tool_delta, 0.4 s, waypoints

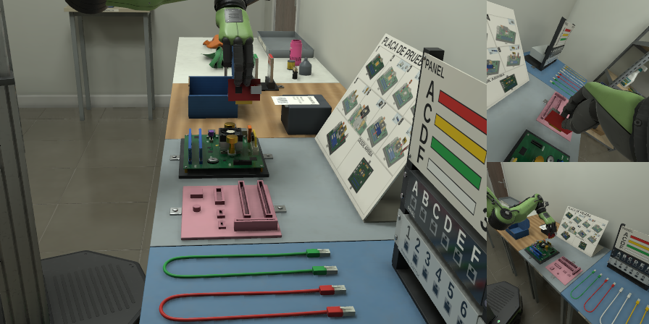R 2 266 1054, 3 100 -6, 10 -6 -99, 0, tips 14 42 124, 24 54 125, 5 53 125, -10 43 56. Base. Camera 1273, 1 39 92, 100 -2 0

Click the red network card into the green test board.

R498495576500500500501t501514495i498494497m500493496r500500500 B500500500
